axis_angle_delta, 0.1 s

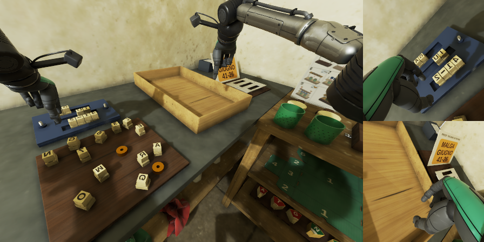R 792 -257 162, -1 -2 -100, 92 -40 0, 20, tips 16 22 124, 15 71 126, 7 43 74, -10 41 66, -22 39 60. L 657 265 80, 0 2 -100, -92 -39 -1, 20, tips 15 -22 124, 15 -72 125, 6 -43 74, -10 -40 66, -22 -39 60. Base. Head -10 14. Camera 260 -17 328, 79 -18 -58, -17 -98 7

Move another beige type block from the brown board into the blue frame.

right position: 0.0 0.0 0.0; gripper: 2.0; thumb: 0.0 -0.1 0.0; index: 0.0 0.0 0.0; middle: 0.0 0.0 0.0; ring: 0.0 0.0 0.0; little: 0.0 0.0 0.0
left position: -4.3 -2.6 -0.2; rotation: -0.08 0.12 -0.99 5.1; gripper: 2.0; thumb: 0.0 0.0 0.0; index: 0.0 0.0 0.0; middle: 0.0 0.0 0.0; ring: 0.0 0.0 0.0; little: 0.0 0.0 0.0
base: 0.0 0.0 0.0
